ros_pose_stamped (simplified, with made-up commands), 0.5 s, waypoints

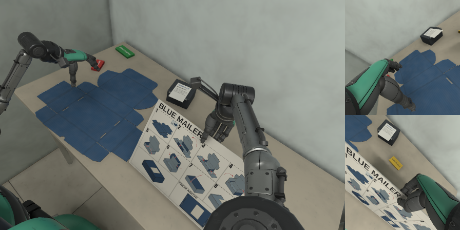R 527 -312 248, -41 8 -91, 91 -4 -42, 0, tips 15 38 124, 20 52 126, 4 51 124, -13 48 122, -28 49 109. L 562 208 216, 12 -5 -99, -98 12 -13, 96, tips 15 12 123, 21 -106 124, 4 -106 125, -13 -107 122, -28 -104 102. Base. Camera 132 -331 775, 61 21 -76, 47 -88 13
right_pose: {position: {x: 0.5267, y: -0.3125, z: 0.2481}, orientation: {x: -0.711, y: -0.670, z: 0.125, w: 0.176}}
right_gripper: {position: 0.0000}
right_thumb: {thumb_x: 0.0152, thumb_y: 0.0379, thumb_z: 0.1236}
right_index: {index_x: 0.0203, index_y: 0.0516, index_z: 0.1256}
right_middle: {middle_x: 0.0040, middle_y: 0.0506, middle_z: 0.1239}
right_ring: {ring_x: -0.0130, ring_y: 0.0477, ring_z: 0.1221}
right_little: {little_x: -0.0275, little_y: 0.0491, little_z: 0.1093}
left_pose: {position: {x: 0.5615, y: 0.2076, z: 0.2162}, orientation: {x: -0.660, y: 0.749, z: -0.059, w: 0.030}}
left_gripper: {position: 0.0960}
left_thumb: {thumb_x: 0.0150, thumb_y: 0.0120, thumb_z: 0.1231}
left_index: {index_x: 0.0211, index_y: -0.1057, index_z: 0.1242}
left_middle: {middle_x: 0.0040, middle_y: -0.1062, middle_z: 0.1253}
left_ring: {ring_x: -0.0125, ring_y: -0.1069, ring_z: 0.1215}
left_little: {little_x: -0.0281, little_y: -0.1044, little_z: 0.1022}
base: {forward: 0.0000, left: 0.0000, turn_left: 0.000}

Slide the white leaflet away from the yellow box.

right_pose: {position: {x: 0.5238, y: -0.3262, z: 0.2638}, orientation: {x: -0.711, y: -0.670, z: 0.124, w: 0.175}}
right_thumb: {thumb_x: 0.0171, thumb_y: 0.0525, thumb_z: 0.1183}
right_index: {index_x: 0.0200, index_y: 0.0416, index_z: 0.1209}
right_middle: {middle_x: 0.0041, middle_y: 0.0488, middle_z: 0.1231}
right_ring: {ring_x: -0.0116, ring_y: 0.0454, ring_z: 0.1204}
right_little: {little_x: -0.0274, little_y: 0.0491, little_z: 0.1093}
left_pose: {position: {x: 0.5614, y: 0.2075, z: 0.2163}, orientation: {x: -0.660, y: 0.749, z: -0.059, w: 0.029}}
